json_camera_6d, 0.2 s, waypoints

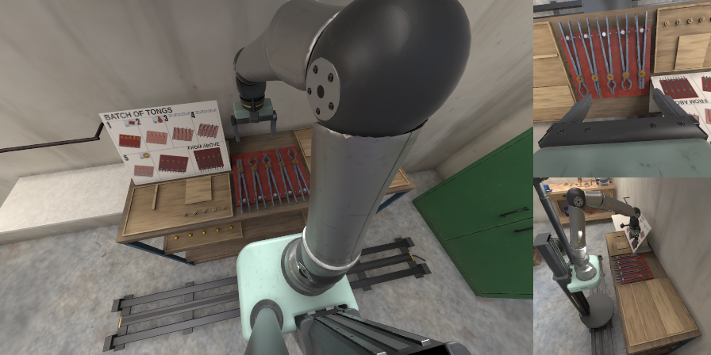R -39 -147 612, 0 53 85, -98 16 -10, 110. Base. Camera 684, 0 -53 -85
{"arm": {"position": [-0.039, -0.147, 0.612], "rotation": [0.187, 0.832, -0.522, -0.982, 0.160, -0.097], "gripper": 0.110}, "base": [0.000, 0.000, 0.000]}

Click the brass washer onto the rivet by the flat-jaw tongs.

{"done": true}
